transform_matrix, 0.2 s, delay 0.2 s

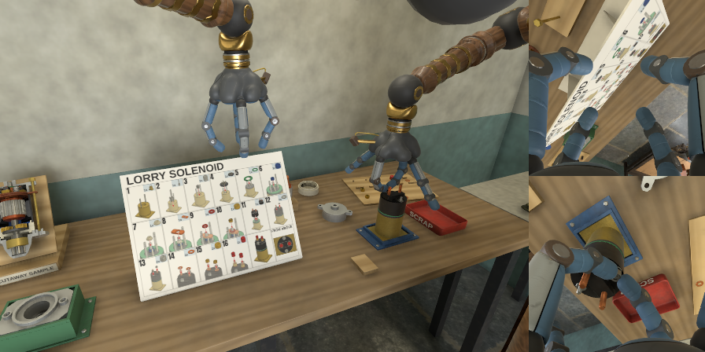R 438 -26 140, -2 4 -100, 28 -96 -4, 8, tips 0 -13 162, 142 0 161, 0 15 163, -140 0 163. L 505 384 319, 0 0 -100, -17 -99 0, 83, tips 0 51 179, 52 0 179, 0 -51 178, -52 0 179. Base. Camera -191 553 569, 86 -28 -43, -32 -95 -3
right matrix: 0.960 0.281 -0.015 0.438 0.281 -0.959 0.039 -0.026 -0.003 -0.042 -0.999 0.140; gripper: 0.008; thumb: 0.000 -0.013 0.162; index: 0.142 0.000 0.161; middle: 0.000 0.015 0.163; ring: -0.140 0.000 0.163
left matrix: 0.986 -0.167 0.000 0.505 -0.167 -0.986 0.001 0.384 -0.001 -0.001 -1.000 0.319; gripper: 0.083; thumb: 0.000 0.051 0.179; index: 0.052 0.000 0.179; middle: 0.000 -0.051 0.178; ring: -0.052 0.000 0.179
base: 0.000 0.000 0.000

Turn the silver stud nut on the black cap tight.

right matrix: 0.893 -0.449 -0.032 0.437 -0.451 -0.891 -0.058 -0.028 -0.003 0.066 -0.998 0.140; gripper: 0.000; thumb: 0.000 -0.007 0.159; index: 0.131 0.000 0.169; middle: 0.000 0.005 0.156; ring: -0.129 0.000 0.171
left index: 0.051 0.000 0.179
